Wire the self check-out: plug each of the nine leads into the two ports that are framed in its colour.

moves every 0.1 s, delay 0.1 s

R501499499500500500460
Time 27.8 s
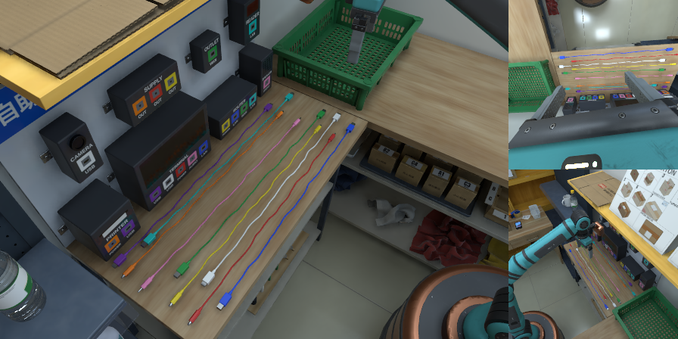C551 R556619427500600500458500409110

R509500495501502501460
R521501488503506501460
R530510491507514502460
R531523503510522501460
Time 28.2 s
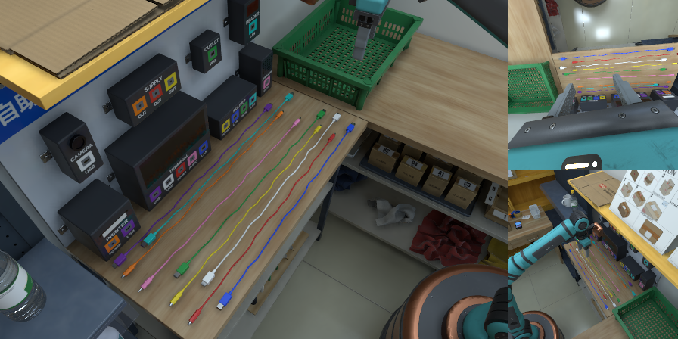C551 R558620426500600501455501411070

R520537524512529501460
R504547543513532501460
R491549555514534502480
R483549560516534502500
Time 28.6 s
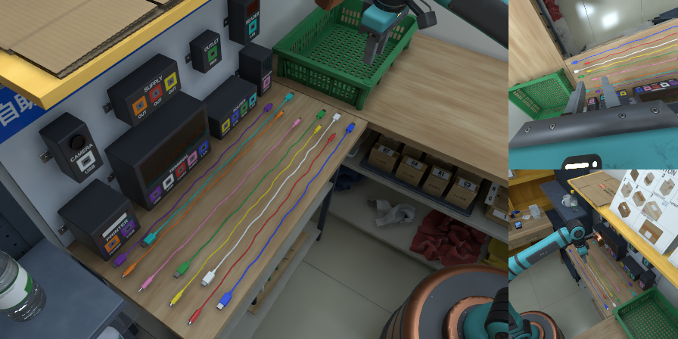C551 R564630433501599513431510428030

R480548563517533502500
R479548564518533502500
R479548565519532502500
R479549565519532502500
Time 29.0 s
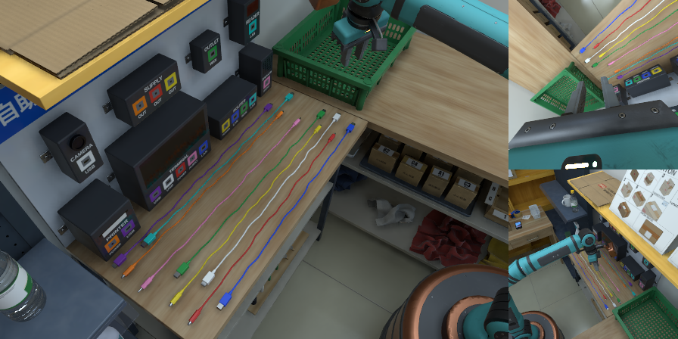C551 R558646452506596528411518459029

R478548565520531503500
R478548565521531503500
R478548565522530503500
R478549565523530503500
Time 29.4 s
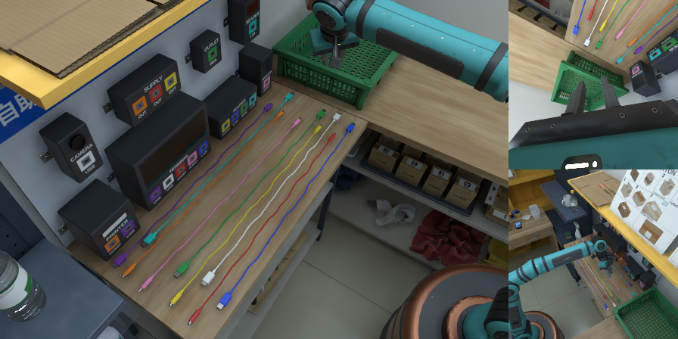C551 R553659469515590541403520490029

R477551563524529503500
R476554560525529503500
R475558555525527502500
R473562550526526502500
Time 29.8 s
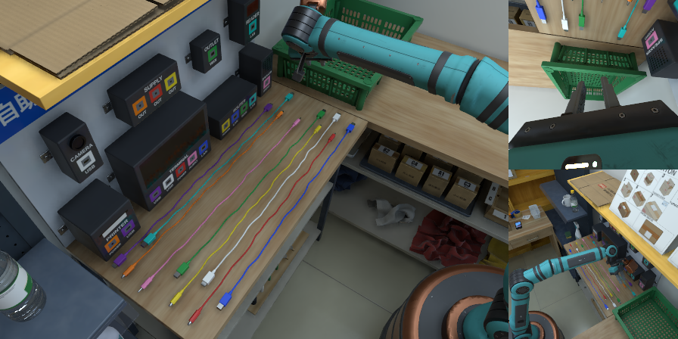C551 R545677491530577556406514530029

R472567543524522501500
R471571536521518500500
R473566528515512500500
R478555520509507500500
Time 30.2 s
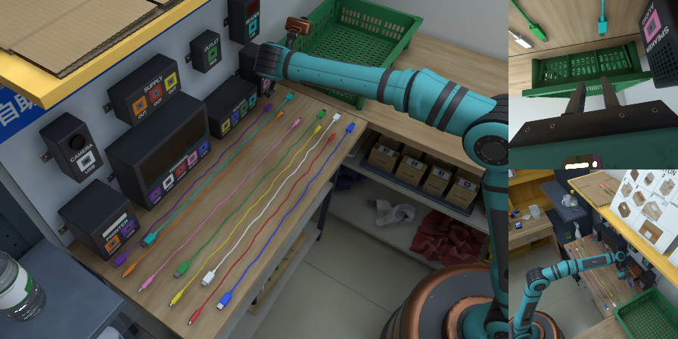C551 R537697505543562565416503553029

R484539512
R490523506
R494513502
hold
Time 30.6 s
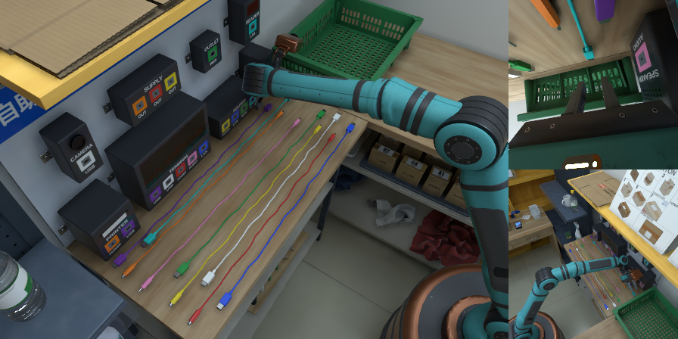C551 R532710509546559566418500557029

hold
hold
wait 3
R501497498
hold
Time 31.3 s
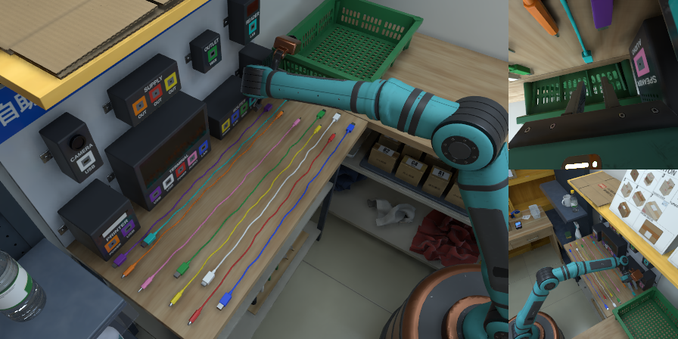C551 R531712510546559566418500557029

R501496498
hold
hold
hold
R500501499
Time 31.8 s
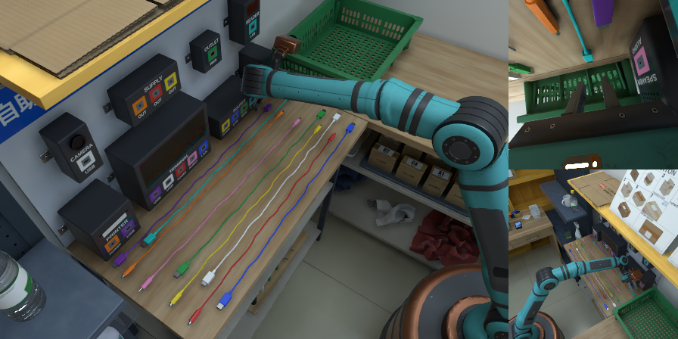C551 R531711509546559566418500557029

R500512499
R500525499
R501532499501501500500
R501531499
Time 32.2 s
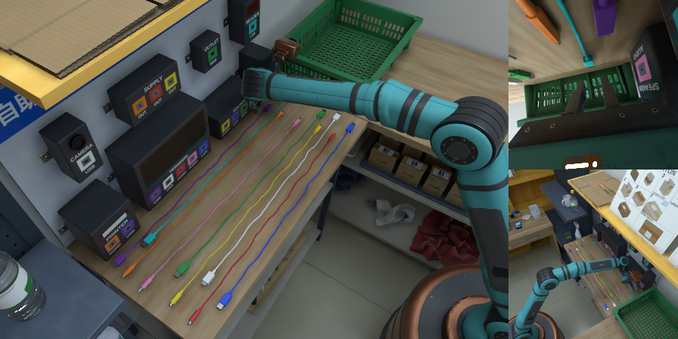C551 R531715509546559566418500557029

R501523499
R501514499500500500500
R500508498
R500503499500500500471
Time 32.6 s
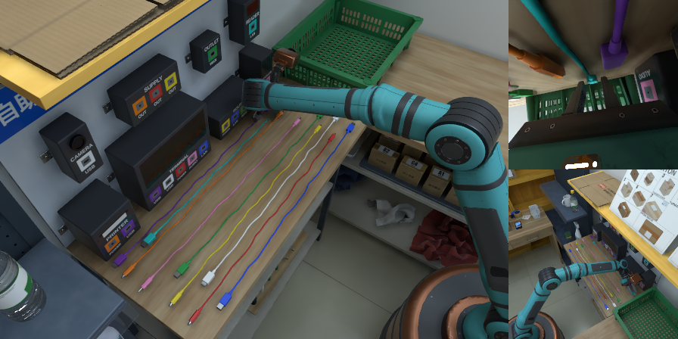C551 R531723510547558566418500558029

hold
R500499499
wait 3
R500487499499497500500
R499476499497493501500
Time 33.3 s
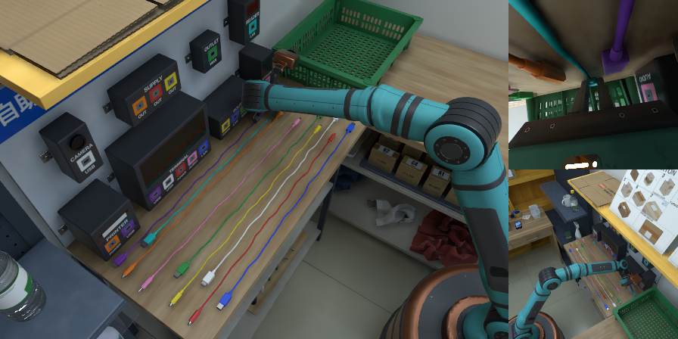C551 R531724509547558566418500558016

R498468499495484502500
R496466497492475503500
R495469495492468504500
R493470493492464504500
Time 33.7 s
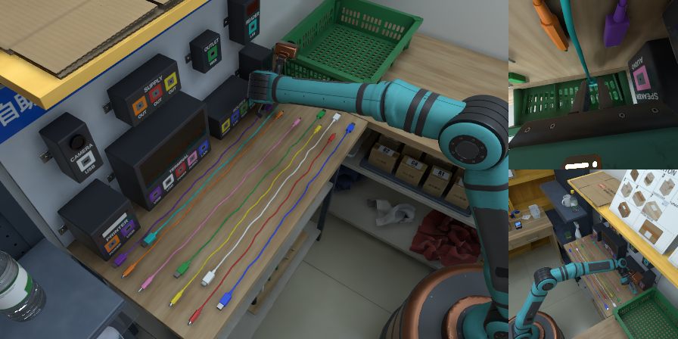C551 R530716509535563569410502543016

R493472489494462504500
R492473485495462503500
R492476480497461503500
R492479476498461503500
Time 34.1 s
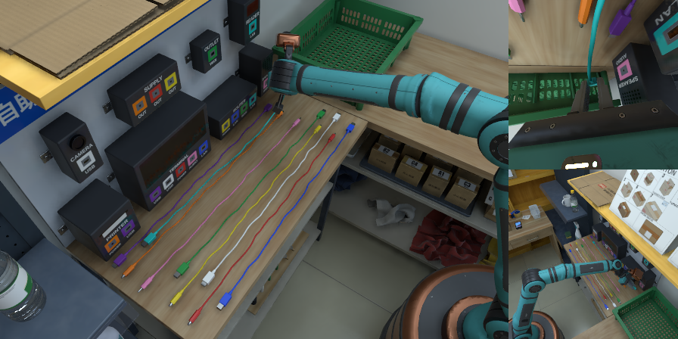C551 R528708506505569572400501506016

R492483472500461503500
R493487469501461503500
R492490467502462503500
R492493467504463503500
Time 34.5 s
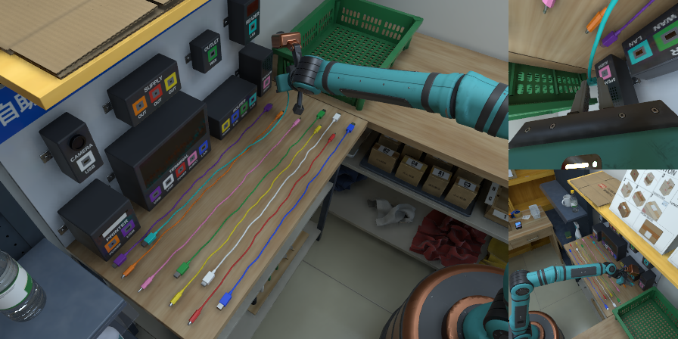C551 R525703498474569567406498465016

R492495471505467504500
R491496474505471504500
R490497478505475504500
R489499481505478504500
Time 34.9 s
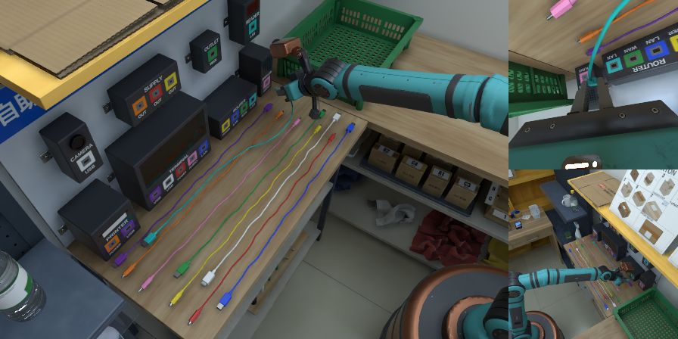C551 R522702490450565557424498435016

R487500486505480504500
R485501491505482504500
R480504498504486503500
R477507505503491502500
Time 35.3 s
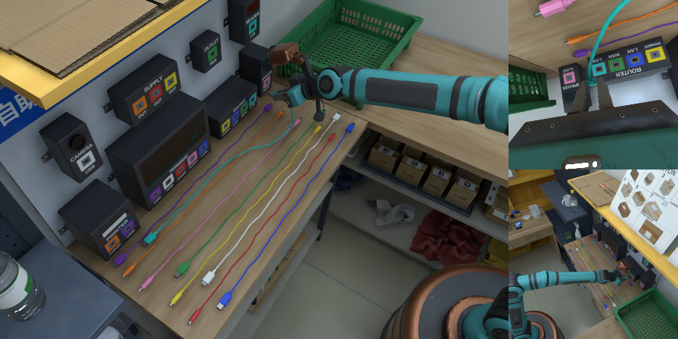C551 R518703486437560548439499421016

R478507507
R483506507
hold
R496500501
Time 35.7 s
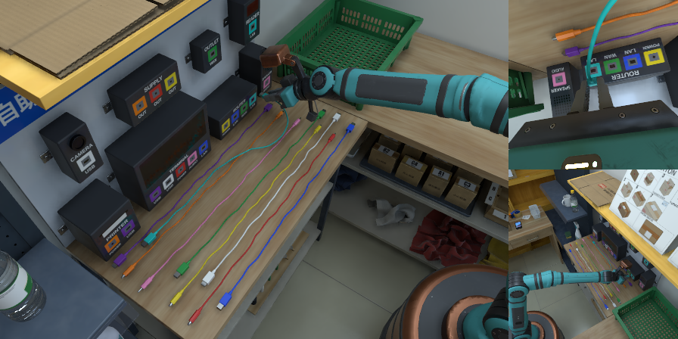C551 R512705488433559546443500418016

hold
hold
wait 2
R498509501
R495518503
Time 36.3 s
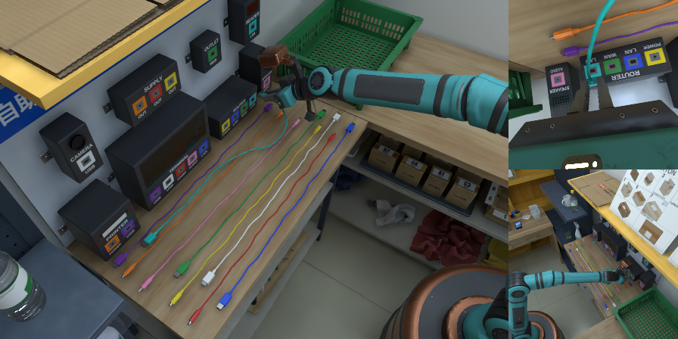C551 R511705488433559546444500417016

R493524504
R493523504
R494515503
R495509503
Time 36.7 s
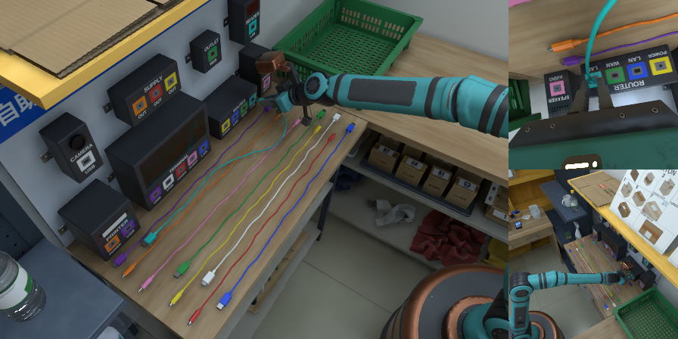C551 R509712490433559546444500417016

R495504503
R495500503
R495499503
R496498502
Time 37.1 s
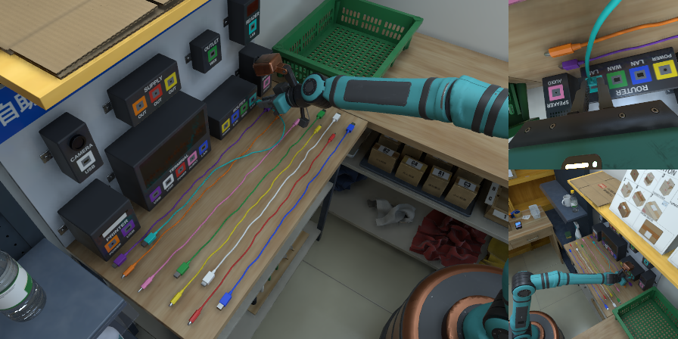C551 R507714491433559546444500417016

R496498502
R497498501
R498499501
R499499500
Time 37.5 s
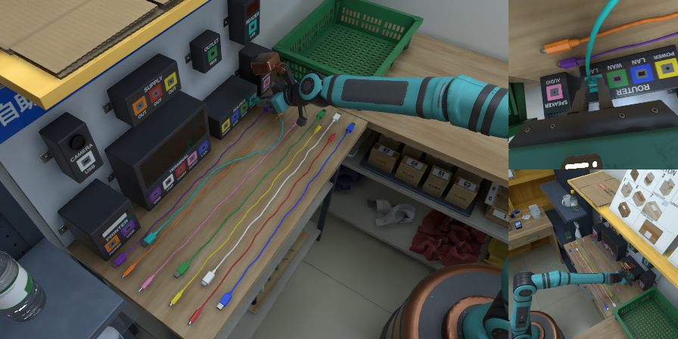C551 R506714492433559546444500417016

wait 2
R498499500
R497499502
R495499503
R494499504
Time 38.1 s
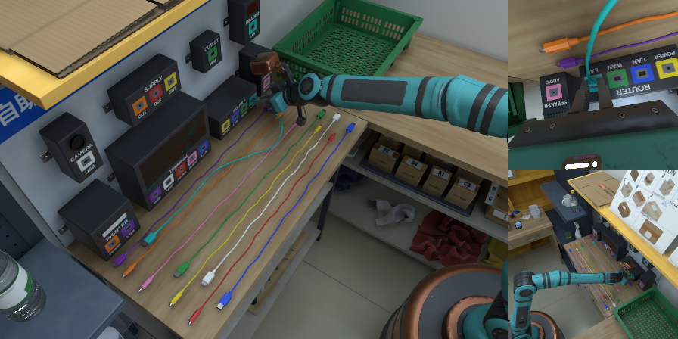C551 R506714492433559546443500417016

R493499504
R492499504
R492499505
hold
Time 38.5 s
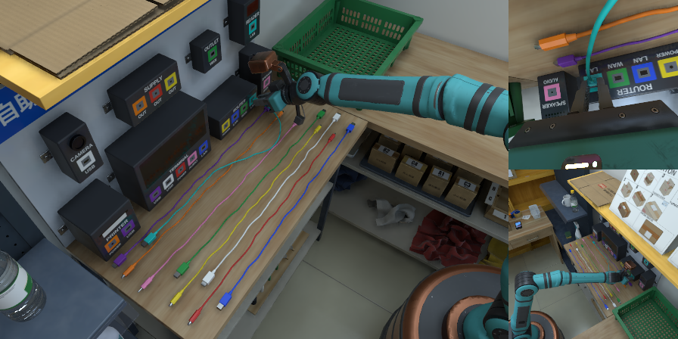C551 R504714493433559545444500417016

hold
hold
R498499501
R500498499
R501498498
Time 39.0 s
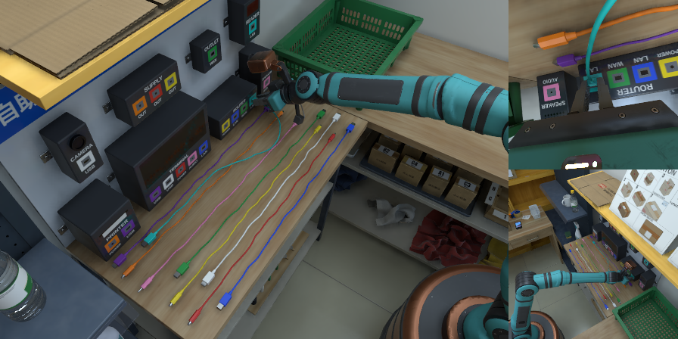C551 R504714494433559545444500417016

R501498498501500501514
hold
hold
R502497499500500500500
